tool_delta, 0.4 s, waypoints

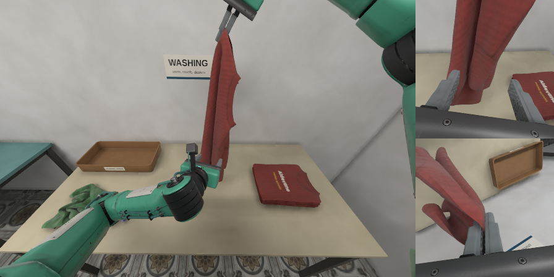R 39 20 516, -44 88 17, -89 -45 6, 3. L 6 367 343, 28 37 88, 95 1 -31, 67. Base. Head 0 38. Camera 1609, 0 62 79, 100 0 0

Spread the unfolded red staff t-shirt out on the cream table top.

R499500500500500499497 L507507545500500500497 B500500500 E500499
